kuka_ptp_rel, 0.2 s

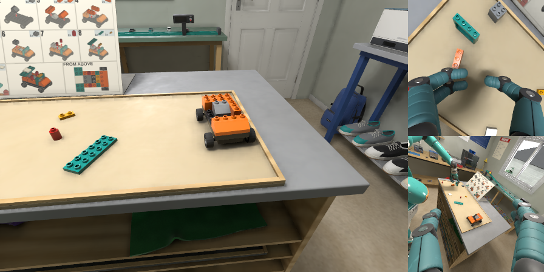R joints 11 56 52 139 124 -74 53, 290 -242 407, 45 86 -23, 84 -33 43, 126, tips 0 -75 146, 12 74 147, -12 74 147. L joints 66 101 -80 105 -105 51 -9, 437 544 79, 29 22 -93, 75 -65 8, 26, tips 0 22 129, 12 -21 131, -12 -21 131. Torso joints 472. Base. Head 5 35. Camera 195 8 239, 81 7 -58, 9 -100 0

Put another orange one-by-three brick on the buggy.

R: PTP_REL {A1 0.01, A2 0.01, A3 -0.06, A4 -0.04, A5 -0.03, A6 0.01, A7 -0.03}
L: PTP_REL {A1 0.63, A2 -3.07, A3 0.27, A4 -12.65, A5 15.48, A6 5.78, A7 -24.75}
L: GRIP(25.8)
